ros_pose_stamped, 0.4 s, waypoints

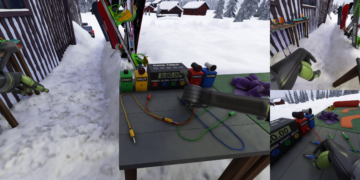R 625 -334 813, 64 15 -76, 20 -98 -2, 4, tips 16 33 123, 16 61 124, 6 43 73, -10 40 65, -21 39 59. L 588 309 949, 46 -46 -76, -71 -71 0, 17, tips 15 -24 124, 15 -69 126, 6 -43 75, -10 -40 66, -22 -39 60. Base. Camera 111 -10 1219, 84 -10 -54, -11 -99 0
right_pose: {position: {x: 0.6252, y: -0.3340, z: 0.8130}, orientation: {x: -0.933, y: -0.094, z: -0.345, w: 0.043}}
right_gripper: {position: 0.0043}
right_thumb: {thumb_x: 0.0157, thumb_y: 0.0329, thumb_z: 0.1229}
right_index: {index_x: 0.0162, index_y: 0.0614, index_z: 0.1239}
right_middle: {middle_x: 0.0062, middle_y: 0.0432, middle_z: 0.0733}
right_ring: {ring_x: -0.0100, ring_y: 0.0403, ring_z: 0.0653}
right_little: {little_x: -0.0212, little_y: 0.0391, little_z: 0.0588}
left_pose: {position: {x: 0.5878, y: 0.3089, z: 0.9493}, orientation: {x: 0.867, y: -0.359, z: 0.318, w: 0.132}}
left_gripper: {position: 0.0174}
left_thumb: {thumb_x: 0.0149, thumb_y: -0.0240, thumb_z: 0.1244}
left_index: {index_x: 0.0152, index_y: -0.0695, index_z: 0.1256}
left_middle: {middle_x: 0.0062, middle_y: -0.0434, middle_z: 0.0746}
left_ring: {ring_x: -0.0098, ring_y: -0.0400, ring_z: 0.0664}
left_little: {little_x: -0.0216, little_y: -0.0392, little_z: 0.0599}
base: {forward: 0.0000, left: 0.0000, turn_left: 0.000}

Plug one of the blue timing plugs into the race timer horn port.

right_pose: {position: {x: 0.6305, y: -0.3346, z: 0.7888}, orientation: {x: -0.933, y: -0.099, z: -0.344, w: 0.045}}
right_gripper: {position: 0.0120}
right_thumb: {thumb_x: 0.0148, thumb_y: 0.0276, thumb_z: 0.1240}
right_index: {index_x: 0.0145, index_y: 0.0666, index_z: 0.1250}
right_middle: {middle_x: 0.0062, middle_y: 0.0432, middle_z: 0.0748}
right_ring: {ring_x: -0.0100, ring_y: 0.0403, ring_z: 0.0660}
right_little: {little_x: -0.0210, little_y: 0.0391, little_z: 0.0595}
left_pose: {position: {x: 0.5878, y: 0.3088, z: 0.9493}, orientation: {x: 0.867, y: -0.359, z: 0.318, w: 0.132}}
left_gripper: {position: 0.0176}
left_thumb: {thumb_x: 0.0147, thumb_y: -0.0239, thumb_z: 0.1245}
left_index: {index_x: 0.0150, index_y: -0.0700, index_z: 0.1255}
left_middle: {middle_x: 0.0061, middle_y: -0.0437, middle_z: 0.0738}
left_ring: {ring_x: -0.0100, ring_y: -0.0400, ring_z: 0.0658}
left_little: {little_x: -0.0210, little_y: -0.0392, little_z: 0.0593}
base: {forward: 0.0002, left: 0.0000, turn_left: 0.000}
